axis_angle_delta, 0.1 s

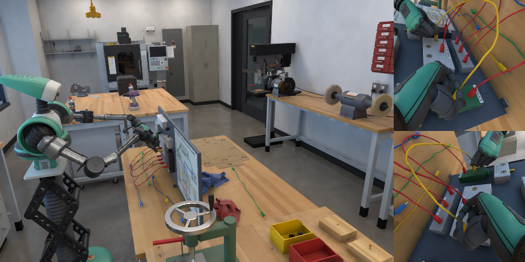R 604 -10 179, 54 -5 -84, 9 100 0, 0, tips 17 39 106, 20 51 107, 6 45 65, -10 42 58, -22 41 52. L 605 251 164, 63 5 -77, -7 100 1, 0, tips 18 -38 106, 19 -51 108, 7 -45 65, -10 -42 58, -22 -42 52. Base. Camera 374 -1691 854, 27 91 -31, 95 -29 -4

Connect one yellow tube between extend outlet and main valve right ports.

right position: 0.3 -0.1 -0.2; rotation: -0.41 0.86 -0.30 0.1; thumb: 0.1 0.6 -0.3; index: 0.1 -0.6 -0.3; middle: 0.0 0.0 -0.1; ring: 0.0 0.1 -0.2; little: 0.0 0.1 -0.1
left position: 0.5 0.1 -0.1; rotation: 0.05 -0.53 0.85 0.2; gripper: 0.0; thumb: 0.1 -0.8 -0.3; index: 0.1 0.6 -0.4; middle: 0.0 0.0 -0.1; ring: 0.0 -0.1 -0.2; little: 0.0 0.0 0.0
